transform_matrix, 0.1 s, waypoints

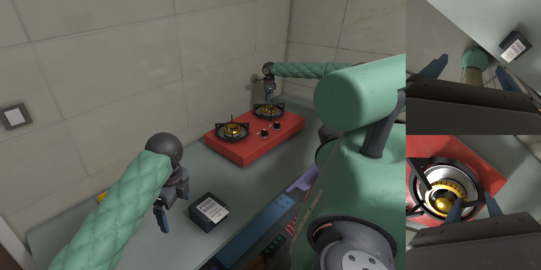R 452 -979 146, -1 0 -100, 33 -94 -1, 50. L 486 145 319, 0 0 -100, 0 -100 0, 110. Base. Camera 193 521 863, 38 -75 -54, -91 -40 -7
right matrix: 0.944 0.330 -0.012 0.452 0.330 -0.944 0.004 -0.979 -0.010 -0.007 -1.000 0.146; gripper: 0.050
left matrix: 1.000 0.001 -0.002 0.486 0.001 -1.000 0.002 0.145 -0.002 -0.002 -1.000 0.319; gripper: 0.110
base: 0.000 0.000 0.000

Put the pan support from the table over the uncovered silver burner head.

right matrix: 0.944 0.330 -0.019 0.452 0.330 -0.944 0.019 -0.979 -0.012 -0.024 -1.000 0.145; gripper: 0.068
left matrix: 1.000 0.001 -0.001 0.486 0.001 -1.000 0.002 0.145 -0.001 -0.002 -1.000 0.319
base: 0.000 -0.001 0.000
